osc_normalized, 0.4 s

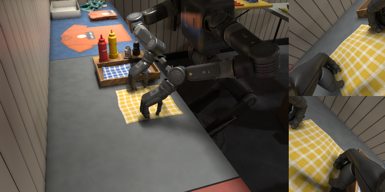R 415 174 15, 1 0 -100, 98 20 1, 34, tips 15 9 125, 21 59 125, 4 57 125, -13 55 122, -28 56 109. L 411 388 15, 1 0 -100, -99 15 -2, 25, tips 15 -15 124, 22 -54 126, 4 -56 126, -13 -55 122, -28 -56 109. Base. Camera 638 1190 688, -20 -80 -57, -97 24 0

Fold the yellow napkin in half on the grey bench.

[0.033, 0.006, 0.000, 0.000, 0.000, 0.000, 0.73, 0.000, 0.000, 0.000, 0.000, -0.032, 0.001, 0.000, -0.033, 0.001, 0.000, -0.036, 0.001, 0.002, -0.029, 0.000, 0.031, -0.006, 0.004, 0.000, 0.000, 0.000, 0.66, 0.003, -0.023, 0.000, -0.002, 0.008, -0.002, -0.001, 0.026, 0.000, 0.000, 0.039, 0.001, -0.001, 0.030, 0.000, 0.000, 0.000, 0.000]
